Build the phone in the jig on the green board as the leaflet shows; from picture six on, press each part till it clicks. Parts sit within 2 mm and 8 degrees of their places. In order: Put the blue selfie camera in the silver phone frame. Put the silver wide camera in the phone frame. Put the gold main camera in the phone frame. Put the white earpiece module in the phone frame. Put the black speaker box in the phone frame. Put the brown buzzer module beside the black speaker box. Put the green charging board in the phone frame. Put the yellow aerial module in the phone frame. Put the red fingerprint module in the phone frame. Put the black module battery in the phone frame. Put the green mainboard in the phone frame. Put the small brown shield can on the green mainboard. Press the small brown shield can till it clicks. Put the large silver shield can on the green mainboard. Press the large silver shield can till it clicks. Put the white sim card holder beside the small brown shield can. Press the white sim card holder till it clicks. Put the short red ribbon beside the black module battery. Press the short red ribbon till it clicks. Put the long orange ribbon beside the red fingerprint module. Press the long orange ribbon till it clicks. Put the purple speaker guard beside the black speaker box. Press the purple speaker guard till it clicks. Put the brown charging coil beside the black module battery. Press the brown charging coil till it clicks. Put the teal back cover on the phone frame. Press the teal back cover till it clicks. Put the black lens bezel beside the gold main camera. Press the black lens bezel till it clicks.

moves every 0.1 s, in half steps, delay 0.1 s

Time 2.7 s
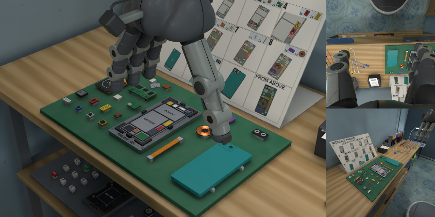C534 R499594397500600500436500577152t500408676i530590678m500590678r470590678e415499353

hold
B505500500
B516500500
B531500500
B544500499
B553500499
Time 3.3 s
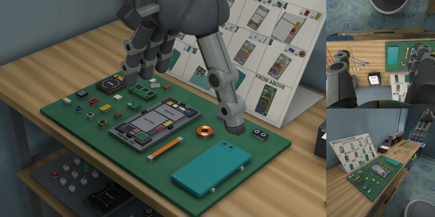C534 R506594403500600500436500577152t500408676i530590678m500590678r470590678e420499357

B556500499
B554500500
B547500500
B536500500
B521500499
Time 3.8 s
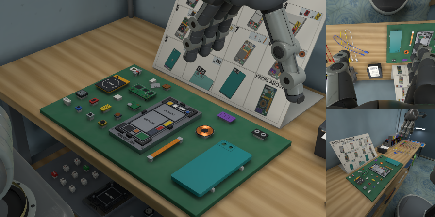C534 R529594421500600500437500577152t500408676i530590678m500590678r470590678e442499375

hold
hold
hold
hold
hold
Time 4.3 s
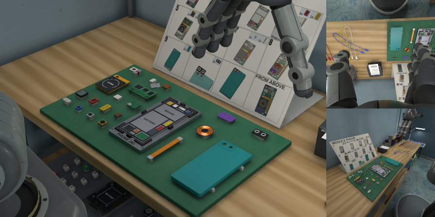C534 R531594422500600500437500577152t500408676i530590678m500590678r470590678e446499378

hold
hold
Ri500504498r500504498
Ri500515493r500515493
Ri500524487r500524487
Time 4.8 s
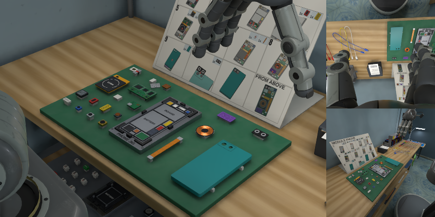C534 R531594422500600500437500577152t500408676i530592677m500590678r470592677e446499378

Ri500527483r500527483
Ri500521485r500521485
hold
hold
hold
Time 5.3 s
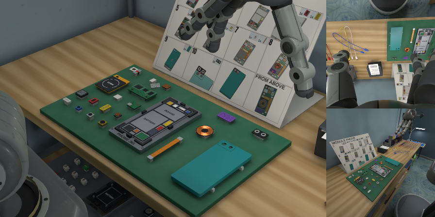C534 R531594422500600500437500577152t500407676i530624657m500590678r470624657e446499378

R494504506
R486508512t500504500m500496500
R480510518t500512500m500488500
R476512522
R472516526t500510499m500490499
R468518530t500508499m500490499
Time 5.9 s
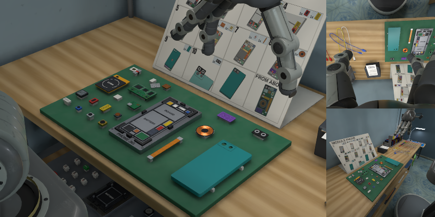C534 R527596426500600500437500578139t500417677i530625657m500579679r470625657e445499379

R465520535500498500500t500507500m500489500
R461522539t500507500m500488500
R459524541t500507500m500488500
R457526541502498500500t500507500m500488500
R455526541t500508500m500488500
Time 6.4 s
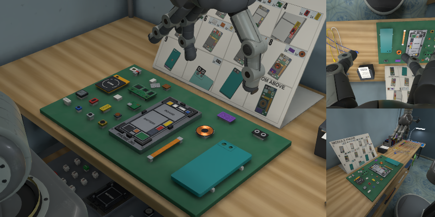C534 R517602436500600500436501577111t500428676i530625657m500563678r470625657e444499379

R455524543500498500500t500508499m500488500
R455526543t500509499m500488495
R457526543500498500500t500509500m500488490
R457526543t500510500m500487483
R457526543502498502500t500510500m500488487
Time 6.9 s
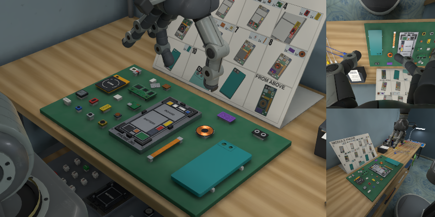C534 R505610448501600499435501576080t500439676i530625657m500543673r470625657e445499381

R457526543t500510500m500489493
R457526541502498500500t500512493m500490498
R457524541t500512488m500494499
R455524543500498500500t500512484m500496499
R457526543t500512488m500498500
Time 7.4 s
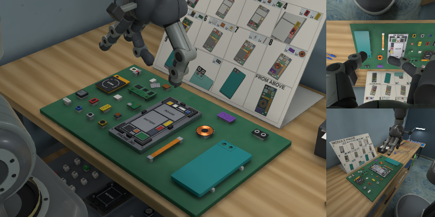C534 R493617459500600500434500575046t500456670i530625657m500526660r470625657e448500385

R457526543502498500500t500509493
R457526543502496500500t500507497
R455524541t500505500
R457524543t500505501
R457526543t500504500m500498499
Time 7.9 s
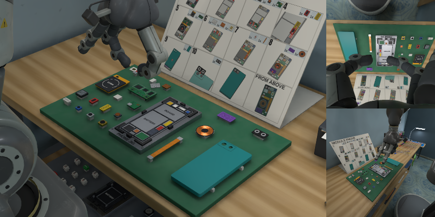C534 R480624471501600500432501574031t500470657i530625657m500524660r470625657e454501392

R455526543502498500500t500507498i500497502m500491496r500497502
R455526543t500501499i500499500m500497499r500499500
R457526541500498502500t500500501i500501499m500502501r500501499
R457526541500496502500
R457526543t500499501
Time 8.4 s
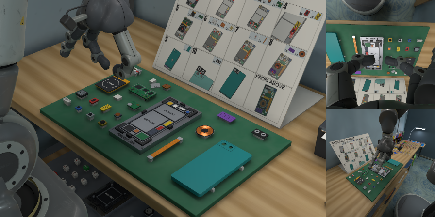C534 R468631483500600499432501573022t500475657i530623658m500520659r470623658e459505403

R455524543
R457524543
R459526541502498500500
R459526539
R459524539502498500500
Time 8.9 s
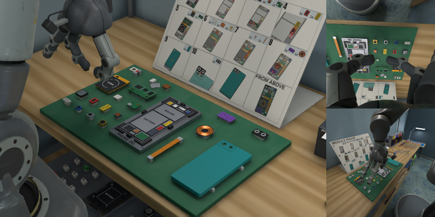C534 R456639495500600499430500572026t500474658i530625657m500523660r470625657e461511416

R465526535
R470530528
R476530522
R482530516500498500500
R490530510
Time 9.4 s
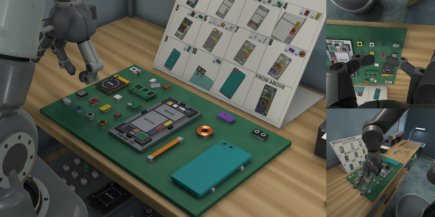C534 R447646503500600500430500571026t500474658i530625657m500523660r470625657e461517427

R494528506
R498522502502500500500
R498516498
R500508498
hold
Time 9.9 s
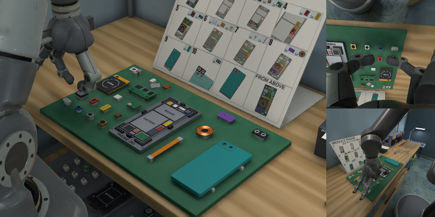C534 R445653505500600500429500571026t500474658i530625657m500523660r470625657e461520431

hold
R500500500
hold
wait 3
R500508500
R498518500t500505499m500496500
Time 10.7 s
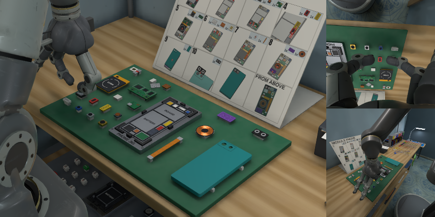C534 R445654505500600500429500571026t500474658i530625657m500523660r470625657e461520431

R498528500t500506499m500495500
R498534500t500506500
R500532498t500499500m500499500
R500524500t500504498i500497503m500491496r500497503
Rt500501500i500499500m500498500r500499500
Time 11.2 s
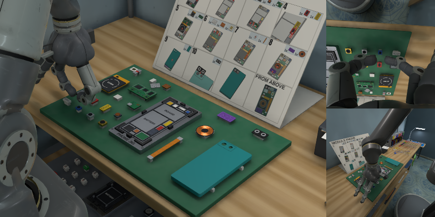C534 R445662505500600500429500571017t500479658i530625657m500519660r470625657e462524435

Rt500506497i500498502m500491496r500498502
R500500500t500513494i500496503m500481490r500496503
Rt500500501i500504496m500503502r500504496
R500502500i500504496r500504496
R500510498500502500500
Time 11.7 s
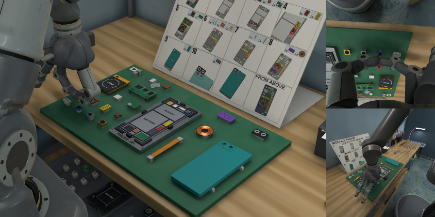C534 R445663505500600500429500571001t500485656i530622659m500509656r470622659e462525436

R500520498500504500500
R500520500
R500516500
R500510500
R500506500
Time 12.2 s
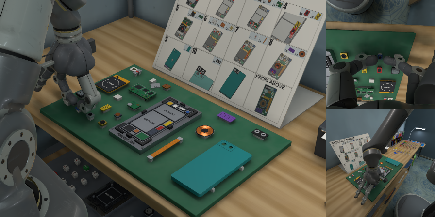C534 R445667505500600500431500572012t500481658i530625657m500517660r470625657e462527438

hold
hold
Rt500505500m500496500
Rt500506500m500495500
Rm500495500
Rt500504500m500495500
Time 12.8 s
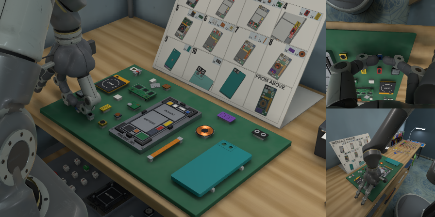C534 R445668505500600500431500572006t500484658i530625657m500514660r470625657e462527439

Rt500500499i500499501m500498499r500499501
Ri500496503r500496503
Ri500495504r500495504
Ri500496504r500496504
hold
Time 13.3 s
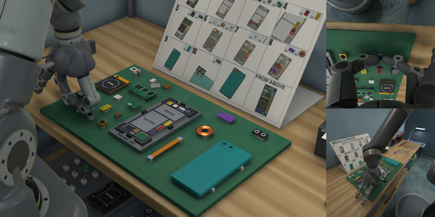C534 R445668505500600500431500572005t500485658i530621659m500513660r470621659e462527439

Ri500497502m500499499r500497502
Ri500499500r500499500
hold
R502490500i500500501r500500501
R504478498
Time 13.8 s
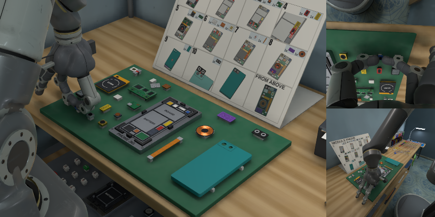C534 R445668505500600500431500572005t500485658i530619661m500513660r470619661e462527439

R522472496
R544476493
R566486491i500501499r500501499
R584494489
R596498489
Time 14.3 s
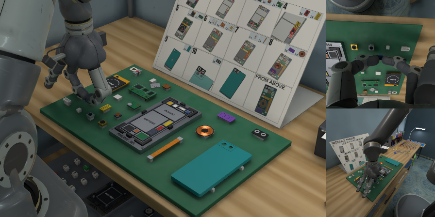C534 R453662504500600500431500572005t500485658i530618663m500513660r470618663e466524434

R602498487i500499500r500499500e552506477
R604500486
R604500486
R602500487
R600500487
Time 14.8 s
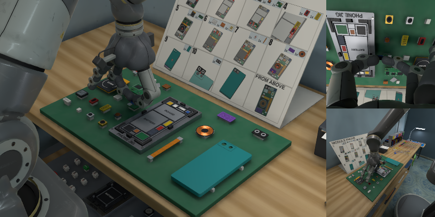C534 R481662500500600500430500572005t500485658i530617662m500513660r470617662e479525428

R592500489
R580502491
R566504493500498498500
R552508493
R530512494
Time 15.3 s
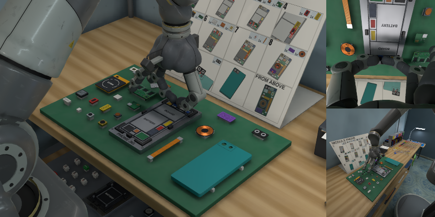C534 R505662497500600500430500571005t500485658i530618662m500513660r470618662e488529424

R514514498
R504510500
hold
hold
hold
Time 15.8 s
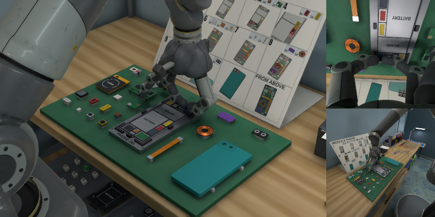C534 R509665497501600500430501571005t500485658i530618662m500513660r470618662e491531424

R500502500
hold
R500502498
R500504500
R500504500
R500504500
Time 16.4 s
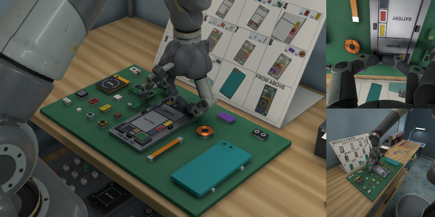C534 R509665497501600500430501571005t500485658i530618662m500513660r470618662e491531425

hold
hold
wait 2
Rt500501500m500499500
Rt500498500m500502500
hold
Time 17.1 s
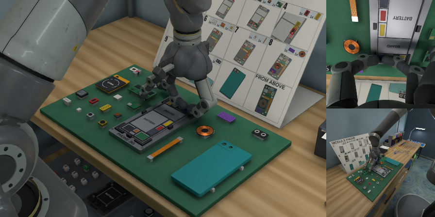C534 R509666497501600500430501571005t500485658i530618662m500513660r470618662e491531425

Ri500501499r500501499
Ri500504497m500502500r500504497
R500494500i500505496m500501500r500505496
R498482500i500505496r500505496
R484474500t500497500m500502500
R462476499i500502498r500502498
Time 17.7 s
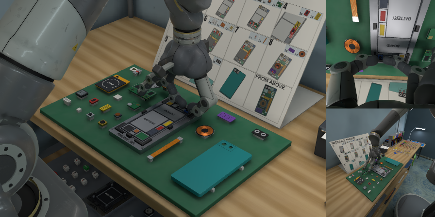C534 R509664497501600500430501571009t500483658i530622659m500515660r470622659e490530424

R440484501i500502499m500502500r500502499
R422494501
R410498501
R402498499500500502500
R400498499
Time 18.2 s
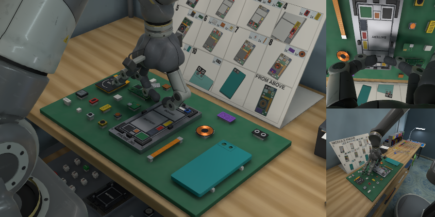C534 R491661497501600500430501571014t500480658i530625656m500517660r470625656e482525424

R398500499
R402500499
R410500499
R424500501
R436502501
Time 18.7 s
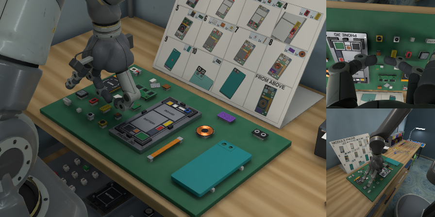C534 R465660497500600500430500571014t500480658i530625657m500517660r470625657e471521427

R450506501
R468510500
R482510498
hold
hold
